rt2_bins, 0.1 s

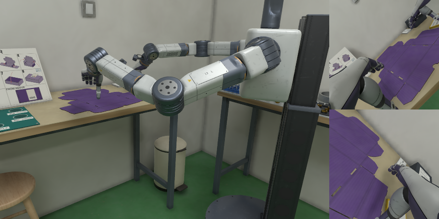R 723 -146 880, 1 -1 -100, 95 -31 1, 96, tips 15 -32 111, 21 124 111, 4 125 113, -13 125 110, -28 117 92. L 731 222 929, 24 -24 -94, -66 66 -34, 96, tips 15 12 123, 21 -106 124, 4 -106 125, -13 -107 122, -28 -104 102. Camera 89 1115 1186, 32 -90 -31, -94 -34 3

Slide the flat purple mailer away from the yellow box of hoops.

0 127 128 122 128 128 128 0 128 127 126 128 129 128 128 126 128 128 128 128 128 128 128 128 128 122 128 128 128 0 128 128 128 128 128 128 128 128 128 128 128 128 128 128 128
